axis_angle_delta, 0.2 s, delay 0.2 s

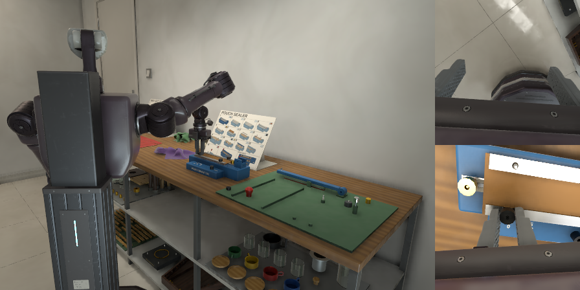R 504 -367 847, 0 0 -100, -57 -82 0, 20. L 554 185 648, 0 0 -100, 0 -100 0, 110. Base. Camera -956 -354 1237, 97 -7 -23, -7 -100 2

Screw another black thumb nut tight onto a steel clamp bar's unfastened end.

right position: 0.1 0.0 -0.2; rotation: -0.02 -0.02 1.00 2.8; gripper: 3.0
left position: 0.0 0.0 0.0; rotation: 0.07 -0.99 0.10 0.1
